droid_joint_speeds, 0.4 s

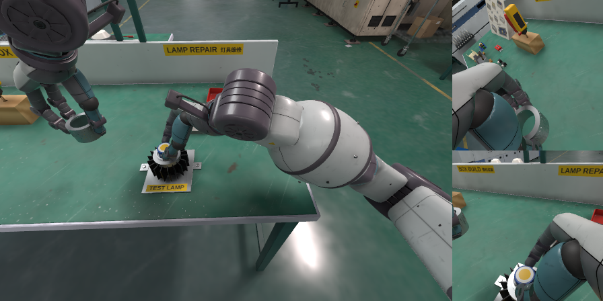R joints 85 31 -51 135 -137 82 -96, 587 99 84, -8 58 -81, 99 13 -1, 17, tips 22 33 153, 23 84 154, 9 56 79. L joints 159 52 -112 131 84 -109 139, 596 256 160, 1 0 -100, -38 -92 0, 49, tips 21 -23 153, 30 -93 155, 5 -91 155. Torso joints 276. Camera 257 -8 422, 66 -7 -75, -10 -99 0

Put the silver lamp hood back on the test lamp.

[0.00, 0.00, 0.00, 0.00, 0.00, 0.00, 0.00, 0.82, 0.000, -0.032, 0.006, -0.004, 0.032, 0.005, 0.000, 0.000, 0.000, 0.00, 0.00, 0.00, 0.00, 0.00, 0.00, 0.00, 0.72, 0.000, 0.000, 0.000, 0.000, 0.000, 0.000, 0.000, 0.000, 0.000, 0.000]
